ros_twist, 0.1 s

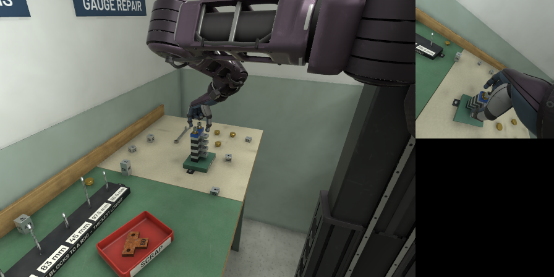R -227 -511 1025, 7 -1 -100, -25 -97 -1, 33, tips 13 8 104, 12 71 105, 5 37 62, -9 34 55, -18 33 50. Base. Camera 413 -270 1344, -84 -28 -47, -32 95 2

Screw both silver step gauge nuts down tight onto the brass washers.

twist: {linear: {x: 0.029, y: 0.024, z: -0.007}, angular: {x: -0.02, y: -0.07, z: 0.60}}
gripper: {position: 0.034}
thumb: {thumb_x: 0.000, thumb_y: 0.000, thumb_z: 0.000}
index: {index_x: 0.000, index_y: 0.000, index_z: 0.000}
middle: {middle_x: 0.000, middle_y: 0.000, middle_z: 0.000}
ring: {ring_x: 0.000, ring_y: 0.000, ring_z: 0.000}
little: {little_x: 0.000, little_y: 0.000, little_z: 0.000}
cmd_vel: {linear: {x: 0.000, y: 0.000}, angular: {z: 0.00}}
